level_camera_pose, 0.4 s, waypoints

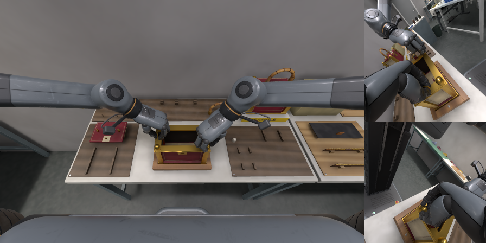R 93 475 232, 0 100 0, -89 0 -46, 11, tips 17 34 123, 25 63 125, 6 61 124, -14 43 56. L -87 478 272, 0 100 0, -100 0 0, 0, tips 17 -37 123, 24 -52 124, 6 -53 124, -14 -43 56. Base. Head 0 55. Camera 1405, 0 82 57, 100 0 0
R523619308500600500411500454011t500500500i500500500m500500500r500500500 L478620318500600500400500500000t500500500i500500500m500500500r500500500 B500500500 E500500

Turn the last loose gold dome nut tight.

R524619308500600501403500525000t502519494i499489496m500489495 L478621318500600500400500499000t508463480i498522488m500518490 E501500
